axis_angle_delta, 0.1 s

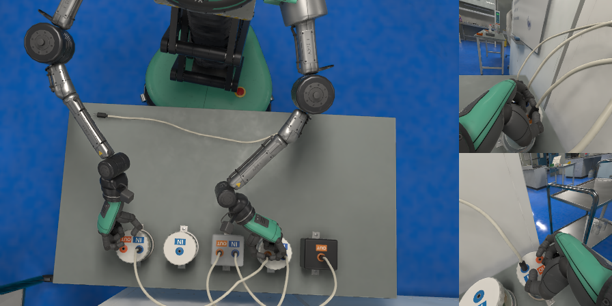R 730 -62 145, 45 57 -69, 79 -61 1, 14, tips 17 26 106, 17 68 107, 6 43 75, -10 40 66, -22 39 60. L 711 305 136, 75 21 -62, 13 -98 -17, 2, tips 17 -35 106, 19 -59 109, 6 -45 63, -10 -43 56, -22 -41 51. Base. Camera 657 169 1474, -15 -1 -99, -19 98 2

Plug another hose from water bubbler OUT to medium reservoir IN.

right position: 0.0 0.0 0.0; gripper: 1.4; thumb: 0.0 -0.1 0.0; index: 0.0 0.0 0.0; middle: 0.0 0.0 0.0; ring: 0.0 0.0 0.1; little: 0.0 0.0 0.0
left position: -0.2 0.2 -0.2; rotation: -0.64 -0.71 0.29 6.9; gripper: 0.0; thumb: 0.3 -2.1 -1.4; index: 0.5 2.2 -1.7; middle: 0.0 0.0 0.0; ring: 0.0 0.0 0.0; little: 0.1 0.1 0.1
base: 0.0 0.0 0.0
